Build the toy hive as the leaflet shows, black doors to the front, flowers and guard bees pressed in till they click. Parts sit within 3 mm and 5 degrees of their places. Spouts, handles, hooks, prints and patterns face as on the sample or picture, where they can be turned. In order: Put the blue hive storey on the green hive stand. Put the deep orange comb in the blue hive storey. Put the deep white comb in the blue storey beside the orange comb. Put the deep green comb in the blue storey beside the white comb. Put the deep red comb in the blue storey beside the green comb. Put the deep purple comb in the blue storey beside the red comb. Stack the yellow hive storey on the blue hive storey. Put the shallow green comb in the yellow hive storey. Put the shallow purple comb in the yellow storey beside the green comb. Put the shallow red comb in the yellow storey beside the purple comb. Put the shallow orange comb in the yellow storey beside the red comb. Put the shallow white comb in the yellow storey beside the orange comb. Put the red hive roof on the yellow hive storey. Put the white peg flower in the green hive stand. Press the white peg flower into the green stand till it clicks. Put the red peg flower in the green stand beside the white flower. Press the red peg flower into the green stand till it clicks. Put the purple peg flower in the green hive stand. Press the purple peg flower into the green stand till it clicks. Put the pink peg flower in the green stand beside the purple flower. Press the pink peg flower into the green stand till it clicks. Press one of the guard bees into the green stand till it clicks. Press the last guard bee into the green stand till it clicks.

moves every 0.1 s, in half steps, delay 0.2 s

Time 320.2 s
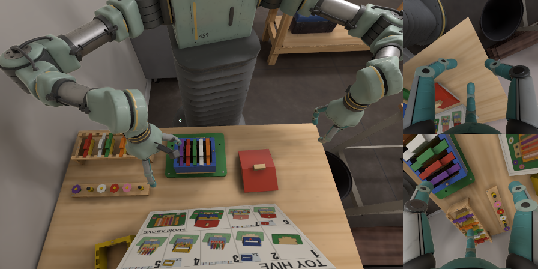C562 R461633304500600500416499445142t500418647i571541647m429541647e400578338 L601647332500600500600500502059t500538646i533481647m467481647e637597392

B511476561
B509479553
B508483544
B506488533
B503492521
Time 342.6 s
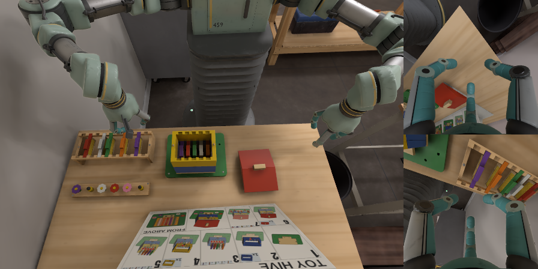C562 R437633334491598517401489506054t500465647i530517646m470518646e397572378 L597647327500600500598500482059t500538646i533481647m467481647e645597379

R455516487504450507500
R455514487504450507500
R455514487505448509500
R455514487504448507500
R455514487504448507500
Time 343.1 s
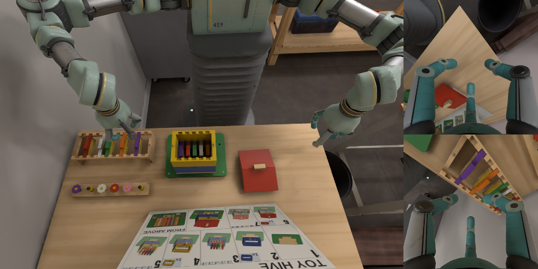C562 R428637331480597516405485472054t500465647i530517646m470518646e398570378 L597647327500600500598500482059t500538646i533481647m467481647e645597379

R455516487504450507500
R455516487504450507500
R453516488505450509500
R453514488505448509500
R455514487504448507500
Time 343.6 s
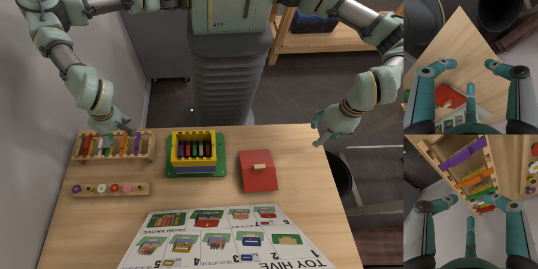C562 R419640328471595510422483440054t500465647i530517646m470518646e397570380 L597647327500600500598500482059t500538646i533481647m467481647e645597379

R457516491504450507500
R462520490503456505500
R471526494501468506500
R482530497500480504500
R493524500
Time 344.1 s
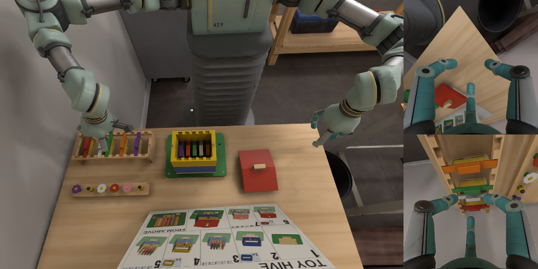C562 R410644325465594502448482417054t500465647i530517646m470518646e395570382 L597647327500600500598500482059t500538646i533481647m467481647e645597379

R498514501500496500500
hold
hold
hold
R501502502
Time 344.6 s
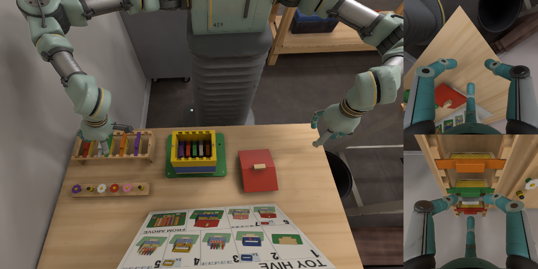C562 R408648324463593499455482412054t500465647i530517646m470518646e394572382 L597647327500600500598500482059t500538646i533481647m467481647e645597379

R502508503
R502514503
R503516505
hold
R502506503
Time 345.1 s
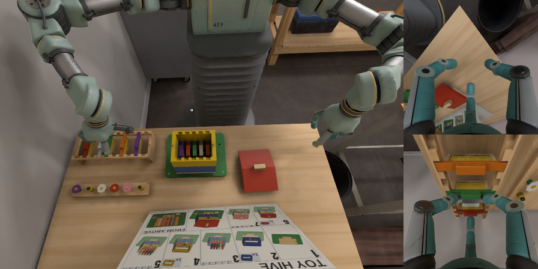C562 R408650324463593499455482412054t500465647i530517646m470518646e394573382 L597647327500600500598500482059t500538646i533481647m467481647e645597379

hold
Rt500508500i493496500m507496500
Rt500511500i490494500m510494500
Rt500512500i490494500m510494500
Rt500500499i499499499m501500499
Rt500502498i496496497m501499498
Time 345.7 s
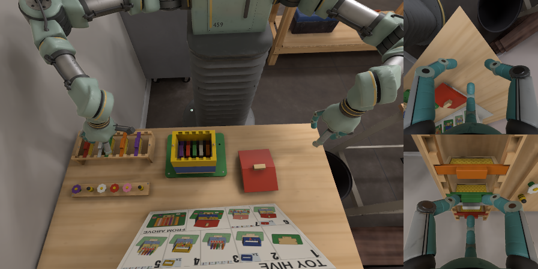C562 R408651325464593499455482412043t500471647i526515647m474515647e394574382 L597647327500600500598500482059t500538646i533481647m467481647e645597379

hold
Rt500506499i493494498m504498499
hold
hold
hold
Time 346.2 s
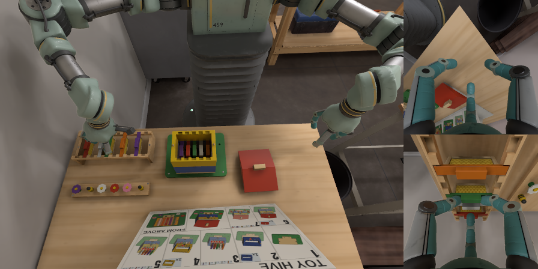C562 R408651325464593499455482412039t500472646i525515646m478512645e394574382 L597647327500600500598500482059t500538646i533481647m467481647e645597379

R498490501
R498476501
R501450502t500504499i494495498m499500500
R508418502i495495499
R529400499
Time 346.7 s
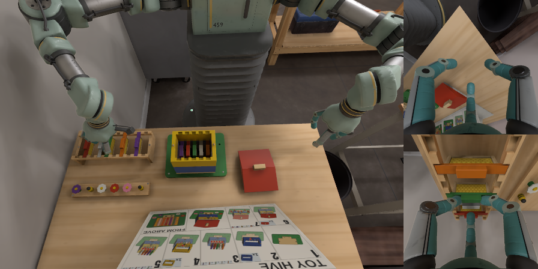C562 R408651324463593499455482412036t500472647i525515647m481511645e394573382 L597647327500600500598500482059t500538646i533481647m467481647e645597379

R562400495i496494498
R595412492
R618426487501500502500
R629436486
R633440485
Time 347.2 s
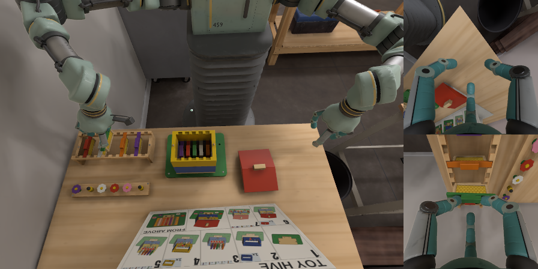C562 R415634324464593499455482412037t500472647i524516647m480511645e397564381 L597647327500600500598500482059t500538646i533481647m467481647e645597379

R634444487
R634446487
R637454488i497494498
R639462487e604482435
R641474486
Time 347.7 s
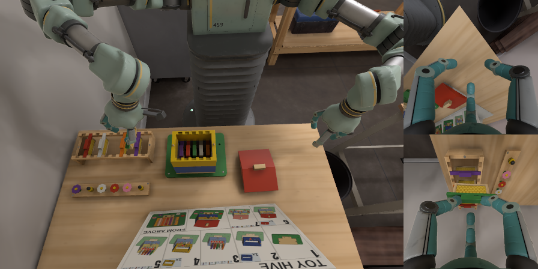C562 R441623321463593499456481412037t500472647i524516647m480511645e413555369 L597647327500600500598500482059t500538646i533481647m467481647e645597379

R642484485
R642492485
R643496486
R642498487500500500500
R637498488
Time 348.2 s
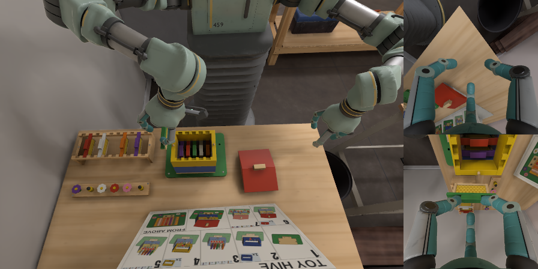C562 R469617317463593499455481412037t500472647i525515647m480511645e434552358 L597647327500600500598500482059t500538646i533481647m467481647e645597379

R617498488
R589500493e588516480
R558498496
hold
hold
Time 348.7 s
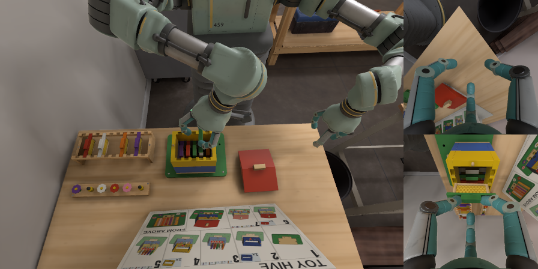C562 R493618315462593500455482412037t500472647i525515647m480511645e457552351 L597647327499600500598500482059t500538646i533481647m467481647e645597379

hold
hold
hold
R497512502
R494526501500498500500
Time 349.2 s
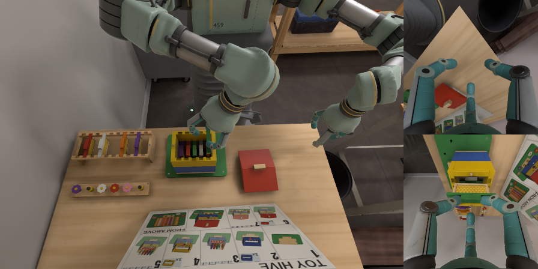C562 R499618314462593500455482412037t500472647i525515647m480511645e461553350 L597647327499600500598500482059t500538646i533481647m467481647e645597379

R494544501497498499500
R495552503
R498550504493498500500
R498540504490500499500
R498526504
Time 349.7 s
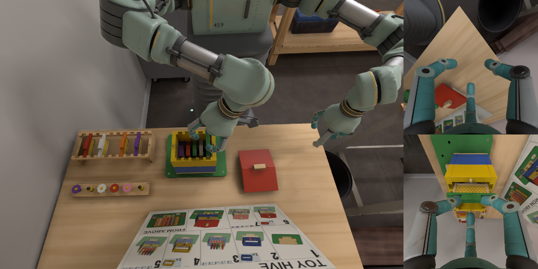C562 R498623314462593499456481412037t500472647i525515647m480511645e460557349 L597647327499600500598500482059t500538646i533481647m467481647e645597379

R498516504495500499500
R498508504
R497504507
hold
R498500504503500501500
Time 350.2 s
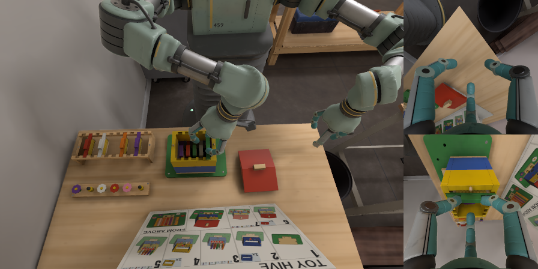C562 R498629314463593494456477413037t500472647i525515647m480511645e458560348 L597647327499600500598500482059t500538646i533481647m467481647e645597379

R499500503504500500500
R498502501
R498502501504500500500
R498502501504500500500
R497502499504500500500
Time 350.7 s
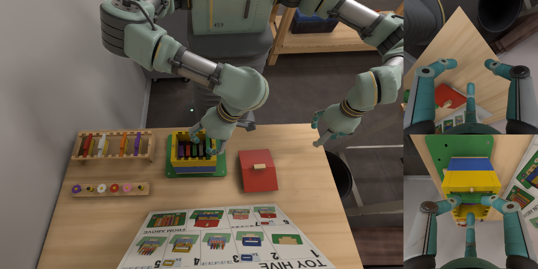C562 R498630314463593496456479413037t500472647i525515647m480511645e458561348 L597647327499600500598500482059t500538646i533481647m467481647e645597379

R497502499504500500500
hold
hold
hold
hold
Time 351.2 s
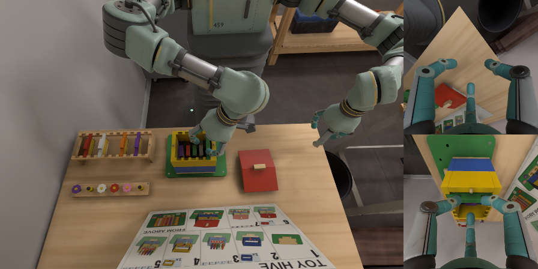C562 R498631314463593499456481412037t500472647i525515647m480511645e459562348 L597647327499600500598500482059t500538646i533481647m467481647e645597379

R498500504t500502499i498497499
Rt500499500i499500500
Rt500498500i501501500m499501500
Rt500497500i503501500m497502500
Rt500495500i504501500m496502500
Rt500493501i506502500m493504501
Rt500492500i507502500m493504501
Ri507502500m494504501
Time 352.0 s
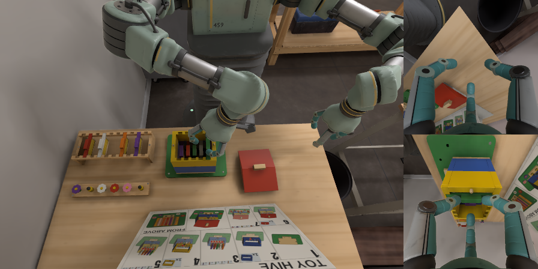C562 R498631314463593499456482412042t500470646i526517646m478513645e459562348 L597647327499600500598500482059t500538646i533481647m467481647e645597379

Rt500493501i506501500
Rm497502501
R497494502i503500501m499501501
R497482502t500502500i496497500m504498500
R480466505t500504499i494497499m506497499
R453454512
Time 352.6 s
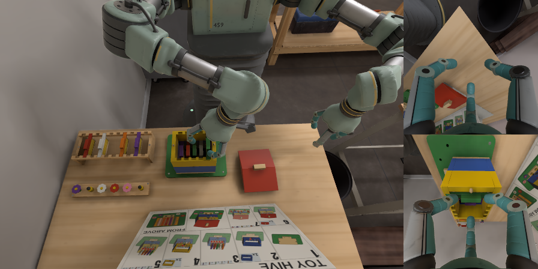C562 R498631314463593499456481412055t500464646i532518646m470517646e459561348 L597647327499600500598500482059t500538646i533481647m467481647e645597379

R418456519t500499500i501501500m497502500e430474519
R391472524e403484525
R371490526i503502501e389496529
R364504526501502502500m497501501e383506535
R361514525e388510539
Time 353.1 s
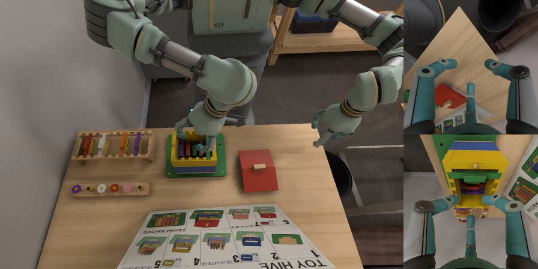C562 R491625315463593499456481412048t500467646i528516646m474516646e449557351 L597647327499600500598501482059t500538646i533481647m467481647e645597379

R363520524
R366528525
R366532525
R370544524
R377558525
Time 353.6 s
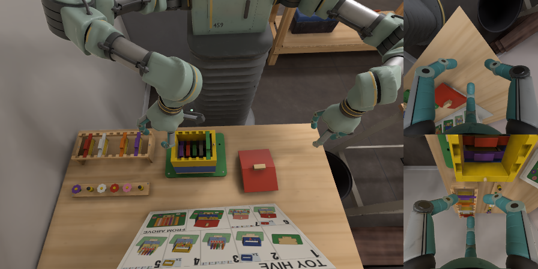C562 R461627320462593499456481412054t500465646i530518646m469518647e426558359 L597647327499600500598500482059t500538646i533481647m467481647e645597379

R395572523
R413582522
R439578518
R463564513498502501500
R484542508
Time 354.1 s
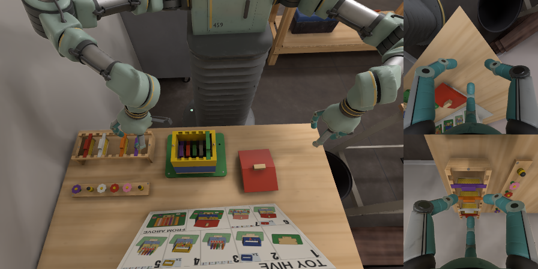C562 R438639324462593500456482412054t500465646i530518646m469518647e409565368 L597647327500600500598500482059t500538646i533481647m467481647e645597379

R493522504
hold
hold
hold
hold
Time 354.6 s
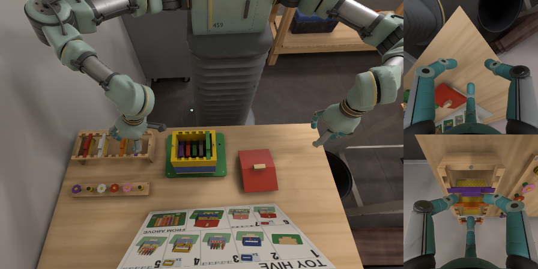C562 R434648325462592499455481413054t500465646i530518646m469518647e406570370 L597647327500600500598500482059t500538646i533481647m467481647e645597379

R501504502
R502510503500498500500
R504516502
R504518502
hold
hold
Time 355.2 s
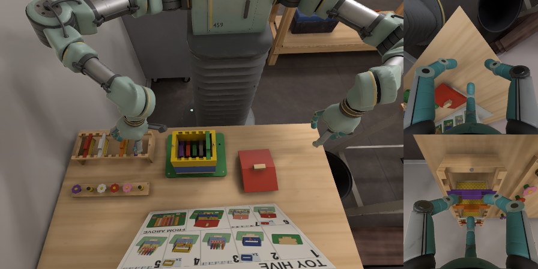C562 R434650325462592499456481412054t500465646i530518646m469518647e406571369 L597647327500600500598500482059t500538646i533481647m467481647e645597379

hold
Rt500507501i493496501m508496500
Rt500511501i490494501m511494500
Rt500511500i490494500m511494499
Rt500500499i498498499m501499499
Rt500501498i496496497m502499498
